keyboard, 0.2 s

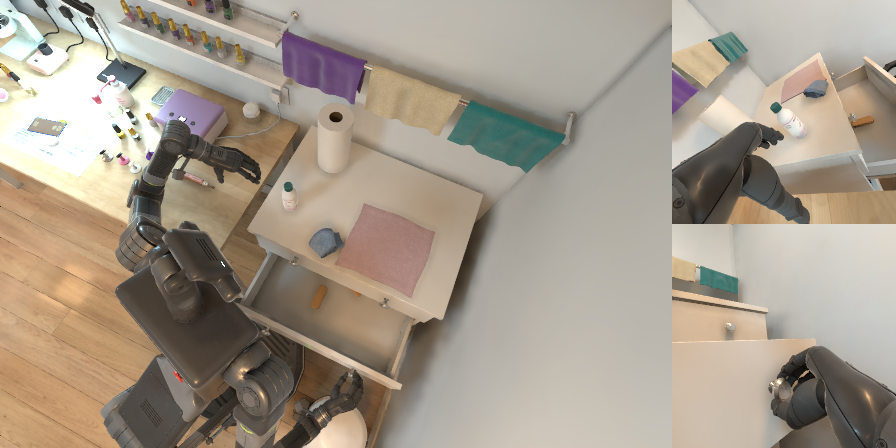R 118 1347 22, 41 34 85, 75 -66 -9, 25, tips 15 28 124, 22 68 126, 4 68 125, -13 63 122, -28 65 110. L -255 966 576, 18 98 -1, -98 18 6, 96, tips 15 12 123, 21 -106 124, 4 -106 125, -13 -107 122, -28 -104 102. Base. Camera 1397, 4 91 41, 100 -5 0

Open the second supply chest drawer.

R> a2 s5 x15
